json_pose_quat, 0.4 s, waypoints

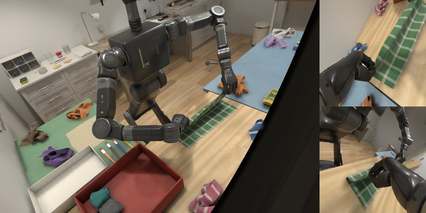R 343 -115 897, -17 30 -94, -47 81 34, 0, tips 16 46 122, 23 58 125, 4 56 125, -13 51 122, -28 54 109. L 379 263 907, -1 1 -100, -79 62 1, 0, tips 14 -46 121, 22 -56 125, 4 -56 125, -13 -52 121, -28 -54 109. Base. Camera 843 -561 1619, -63 44 -64, 68 72 -17
{"right": {"position": [0.343, -0.115, 0.897], "rotation": [0.045, 0.256, -0.951, -0.167], "gripper": 0.000, "thumb": [0.016, 0.046, 0.122], "index": [0.023, 0.058, 0.125], "middle": [0.004, 0.056, 0.125], "ring": [-0.013, 0.051, 0.122], "little": [-0.028, 0.054, 0.109]}, "left": {"position": [0.379, 0.263, 0.907], "rotation": [0.005, 0.437, -0.899, -0.006], "gripper": 0.000, "thumb": [0.014, -0.046, 0.121], "index": [0.022, -0.056, 0.125], "middle": [0.004, -0.056, 0.125], "ring": [-0.013, -0.052, 0.121], "little": [-0.028, -0.054, 0.109]}, "base": [0.000, 0.000, 0.000]}

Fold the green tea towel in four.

{"right": {"position": [0.362, -0.118, 0.877], "rotation": [0.043, 0.263, -0.951, -0.157], "gripper": 0.001, "thumb": [0.017, 0.061, 0.114], "index": [0.021, 0.044, 0.120], "middle": [0.004, 0.051, 0.122]}, "left": {"position": [0.403, 0.262, 0.886], "rotation": [0.022, 0.437, -0.899, -0.038], "thumb": [0.017, -0.058, 0.116], "index": [0.020, -0.044, 0.121], "middle": [0.005, -0.052, 0.122]}}
